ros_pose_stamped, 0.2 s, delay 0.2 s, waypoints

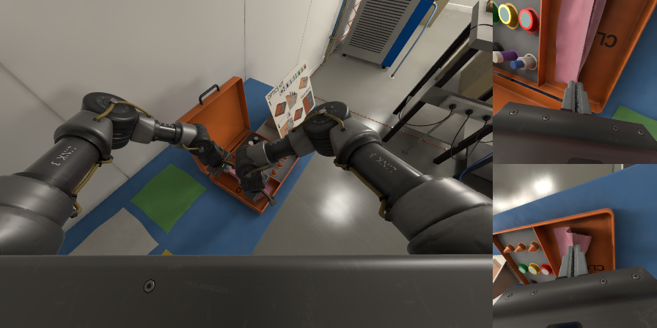R 450 -59 75, 25 -18 -95, -77 55 -31, 2. L 556 91 75, 25 -19 -95, -77 55 -31, 3. Base. Head 0 57. Camera 120 0 800, 54 0 -84, 0 -100 0
right_pose: {position: {x: 0.4498, y: -0.0586, z: 0.0749}, orientation: {x: -0.452, y: 0.878, z: -0.138, w: 0.072}}
right_gripper: {position: 0.0022}
left_pose: {position: {x: 0.5564, y: 0.0914, z: 0.0747}, orientation: {x: -0.452, y: 0.878, z: -0.143, w: 0.069}}
left_gripper: {position: 0.0028}
base: {forward: 0.0000, left: 0.0000, turn_left: 0.000}
head: {pan: -0.002, tilt: 1.000}

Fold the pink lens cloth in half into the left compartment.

right_pose: {position: {x: 0.4490, y: -0.0575, z: 0.0937}, orientation: {x: -0.452, y: 0.878, z: -0.139, w: 0.071}}
right_gripper: {position: 0.0013}
left_pose: {position: {x: 0.5557, y: 0.0928, z: 0.0933}, orientation: {x: -0.452, y: 0.878, z: -0.143, w: 0.070}}
left_gripper: {position: 0.0012}
